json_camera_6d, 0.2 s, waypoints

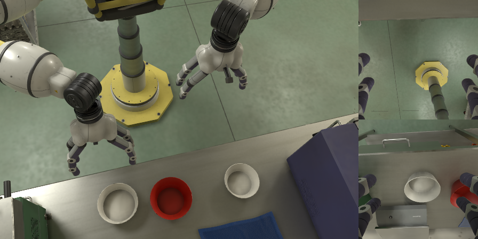R -281 148 1166, 0 68 73, 97 -17 15, 178, tips 29 -102 234, 29 102 234, -29 102 234, -29 -102 234. L 121 -137 1182, -7 43 90, -97 17 -15, 202, tips 29 117 235, 29 -117 235, -29 -117 235, -29 117 235. Camera 1331, 7 -43 -90
{"right": {"position": [-0.281, 0.148, 1.166], "rotation": [-0.229, -0.711, 0.664, 0.973, -0.170, 0.153], "gripper": 0.178, "thumb": [0.029, -0.102, 0.234], "index": [0.029, 0.102, 0.234], "middle": [-0.029, 0.102, 0.234], "ring": [-0.029, -0.102, 0.234]}, "left": {"position": [0.121, -0.137, 1.182], "rotation": [0.218, 0.889, -0.403, -0.974, 0.170, -0.151], "gripper": 0.202, "thumb": [0.029, 0.117, 0.235], "index": [0.029, -0.117, 0.235], "middle": [-0.029, -0.117, 0.235], "ring": [-0.029, 0.117, 0.235]}}

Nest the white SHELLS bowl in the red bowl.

{"right": {"position": [-0.265, 0.201, 1.161], "rotation": [-0.228, -0.659, 0.717, 0.973, -0.170, 0.153], "gripper": 0.178, "thumb": [0.029, -0.102, 0.234], "index": [0.029, 0.102, 0.235], "middle": [-0.029, 0.102, 0.235], "ring": [-0.029, -0.102, 0.235]}, "left": {"position": [0.121, -0.137, 1.182], "rotation": [0.218, 0.889, -0.403, -0.974, 0.169, -0.153], "gripper": 0.202, "thumb": [0.029, 0.117, 0.235], "index": [0.029, -0.117, 0.235], "middle": [-0.029, -0.117, 0.235], "ring": [-0.029, 0.117, 0.235]}}
